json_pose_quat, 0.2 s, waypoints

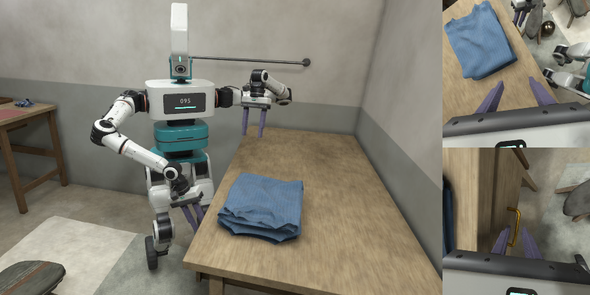R 539 -40 708, 23 35 -91, -50 -76 -42, 33. L 352 260 1012, 22 -17 -96, -81 -57 -8, 71. Base. Camera 1424 -301 1432, -86 33 -38, 35 94 3
{"right": {"position": [0.539, -0.040, 0.708], "rotation": [0.207, -0.935, 0.282, -0.063], "gripper": 0.033}, "left": {"position": [0.352, 0.260, 1.012], "rotation": [0.023, 0.877, -0.461, 0.137], "gripper": 0.071}, "base": [0.000, 0.000, 0.000]}

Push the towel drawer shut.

{"right": {"position": [0.533, -0.049, 0.729], "rotation": [0.206, -0.935, 0.281, -0.062]}, "base": [0.000, 0.000, 0.001]}
